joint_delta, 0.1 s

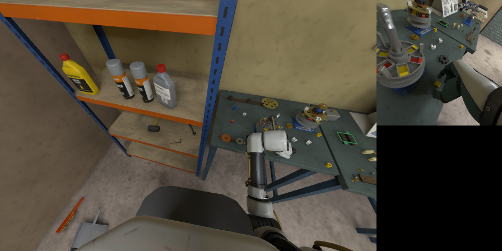R joints 8 7 107 -27 -95 86, 441 -362 20, 30 5 -95, 5 -100 -4, 21, tips 15 22 124, 16 72 125, 6 44 74, -10 40 66, -22 39 59. Torso joints 360. Base. Head 9 51. Camera 80 9 604, 60 10 -79, 15 -99 -1

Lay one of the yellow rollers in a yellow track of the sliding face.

R547462433416450550501t500499500i500500500m500500499r500500499l500500500 B500500500
